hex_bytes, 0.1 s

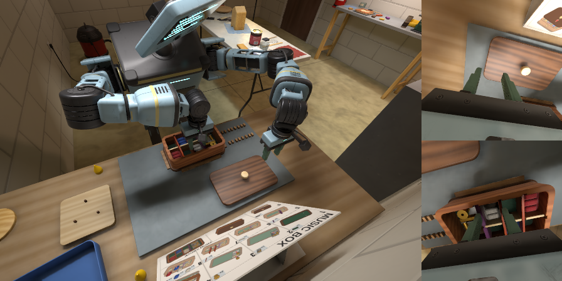R -34 595 489, -1 100 1, -90 -1 -44, 45. L 243 561 420, 1 100 0, -90 1 -44, 45. Base. Camera 681, 3 76 65, 100 -3 0

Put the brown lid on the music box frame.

7F68097C08008008009717F68528198008008009E0800800800
